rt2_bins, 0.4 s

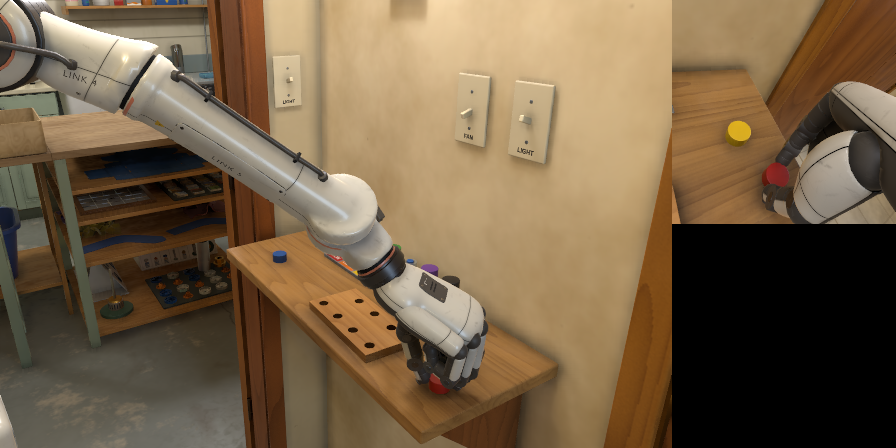R 690 -357 27, 11 8 -99, 55 -83 0, 12, tips 21 42 177, 22 88 178, 9 62 98, -14 57 88, -30 57 79. Camera 161 -786 528, 58 73 -37, 78 -62 -1

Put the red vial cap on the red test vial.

0 144 166 160 128 128 128 255 128 128 128 128 128 128 128 128 124 127 129 124 127 129 125
